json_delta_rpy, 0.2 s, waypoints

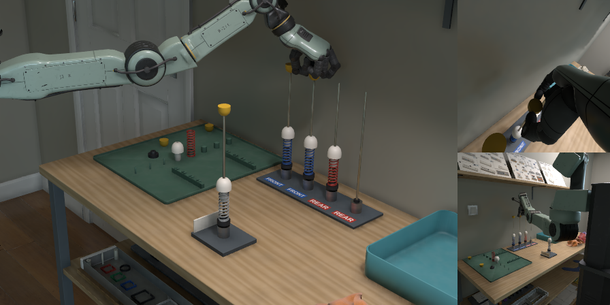R 835 -422 340, 26 11 -96, 39 -92 0, 18, tips 23 30 129, 23 81 130, 8 54 76, -13 52 67. Base. Camera -579 -1685 947, 60 69 -40, 75 -66 1

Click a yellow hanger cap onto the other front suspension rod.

{"arm": {"position": {"x": 0.3, "y": -0.4, "z": 1.0}, "grip": 0.22, "thumb": {"thumb_x": -0.5, "thumb_y": -4.6, "thumb_z": 0.1}, "index": {"index_x": -0.6, "index_y": 5.6, "index_z": 0.3}, "middle": {"middle_x": 0.0, "middle_y": -2.1, "middle_z": 8.8}, "ring": {"ring_x": 0.0, "ring_y": -2.7, "ring_z": 8.4}}}
